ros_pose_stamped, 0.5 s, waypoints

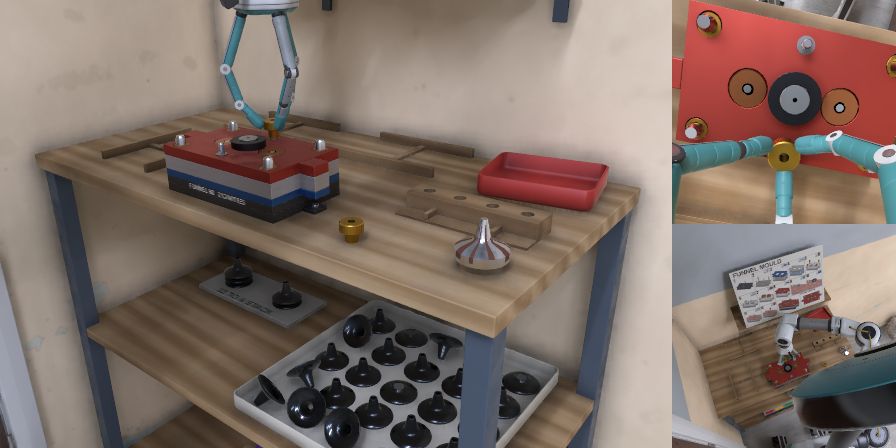R 540 20 92, 0 0 -100, 19 98 0, 22, tips 0 -17 198, 14 9 198, -15 9 199. Base. Camera 12 -693 311, 62 68 -39, 74 -68 -2
pose: {position: {x: 0.5403, y: 0.0198, z: 0.0920}, orientation: {x: -0.095, y: -0.995, z: 0.000, w: 0.002}}
gripper: {position: 0.0218}
thumb: {thumb_x: 0.0000, thumb_y: -0.0172, thumb_z: 0.1978}
index: {index_x: 0.0143, index_y: 0.0089, index_z: 0.1984}
middle: {middle_x: -0.0154, middle_y: 0.0091, middle_z: 0.1987}
base: {forward: 0.0000, left: 0.0000, turn_left: 0.000}

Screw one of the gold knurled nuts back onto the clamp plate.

pose: {position: {x: 0.5403, y: 0.0192, z: 0.0919}, orientation: {x: 0.055, y: -0.998, z: 0.000, w: 0.002}}
gripper: {position: 0.0237}
thumb: {thumb_x: 0.0000, thumb_y: -0.0188, thumb_z: 0.1982}
index: {index_x: 0.0149, index_y: 0.0091, index_z: 0.1985}
middle: {middle_x: -0.0167, middle_y: 0.0102, middle_z: 0.1990}
base: {forward: -0.0001, left: 0.0001, turn_left: 0.000}
